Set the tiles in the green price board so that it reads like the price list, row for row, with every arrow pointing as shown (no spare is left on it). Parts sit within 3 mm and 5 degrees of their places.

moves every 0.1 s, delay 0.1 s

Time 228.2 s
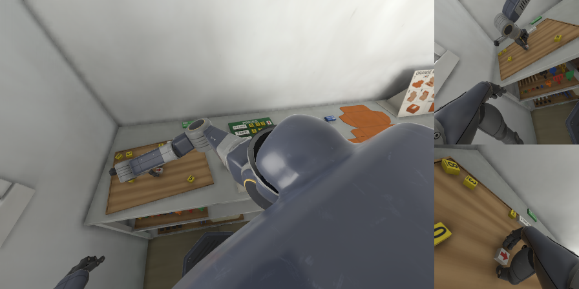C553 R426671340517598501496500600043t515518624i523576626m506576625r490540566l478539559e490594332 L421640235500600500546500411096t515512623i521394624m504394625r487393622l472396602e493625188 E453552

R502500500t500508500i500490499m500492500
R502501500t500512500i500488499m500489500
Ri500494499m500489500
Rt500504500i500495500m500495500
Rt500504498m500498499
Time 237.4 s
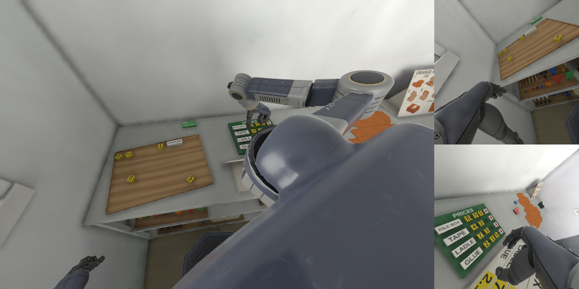C553 R544621372503599490587503549047t515516625i524578625m507578625r490540566l479539559e586552326 L420640236500600500546500411096t515512623i521394624m504394625r487393622l472396602e492625188 E453552

R446501467500490503500e471488524
R446500467500490503500e467494526
R446500467501490503500e460490527
R446499467501490503500e455494527
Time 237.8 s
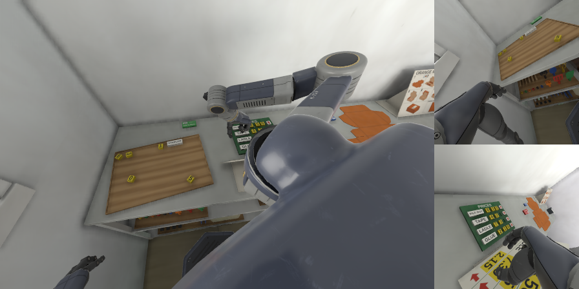C553 R521621359501600491578505562047t515516625i524578625m507578625r490540566l479539559e574546336 L420640236500600500546500411096t515512623i521394624m504394625r487393622l472396602e492625188 E453552

R446499467500490502500e452505527
R447500467500490502500e447510524
R447500467500490503500e443505519
R447500467500490503500e438496513
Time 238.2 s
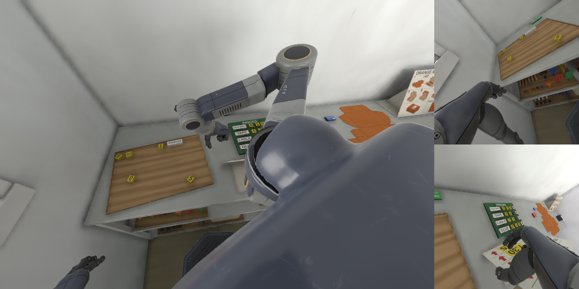C553 R497621345499600493568506573047t515516625i524578625m507578625r490540566l479539559e553546347 L421640236500600500546500411096t515512623i521394624m504394625r487393622l472396602e493625188 E453552

R448502467500490503500e434485505
R450507469500491503500e435490499
R459523474500492502500
R470541481500494502500
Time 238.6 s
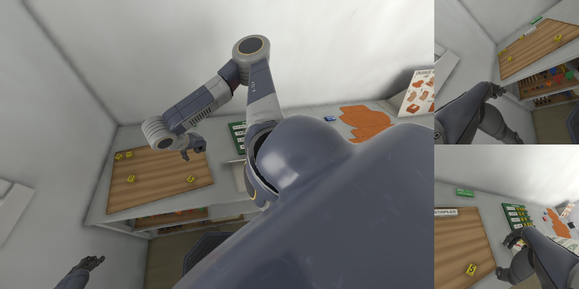C553 R475624332496600493557508582047t515516625i524578625m507578625r490540566l479539559e525543351 L421640236500600500546500411096t515512623i521394624m504394625r487393622l472396602e493625188 E453552

R484554490
R496559496
R501559499
R501556499e495544496
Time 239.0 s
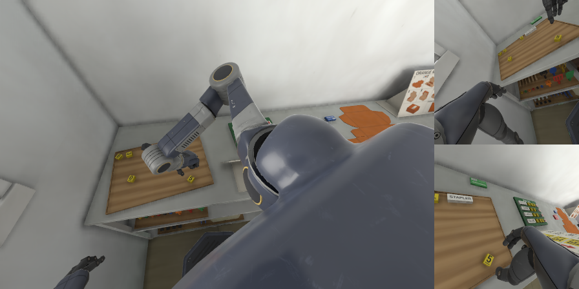C553 R469648328496600492554509584047t515516625i524578625m507578625r490540566l479539559e511559350 L421640235500600500546500411096t515512623i521394624m504394625r487393622l472396602e493625188 E453552

R501546499e504544496
R501533499e510541495
R501518500e508526496
R501507499
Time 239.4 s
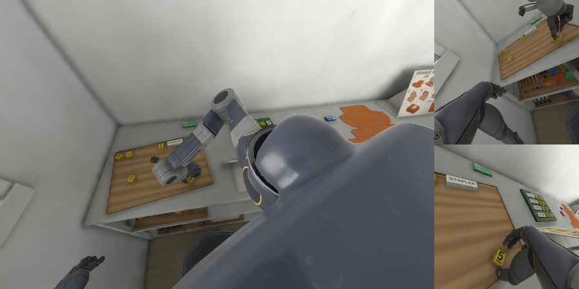C553 R469667328495600492554509584047t515516625i524578625m507578625r490540566l479539559e512578348 L421640235500600500546500411096t515512623i521394624m504394625r487393622l472396602e493625188 E453552

R500501499
hold
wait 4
R501500500
hold
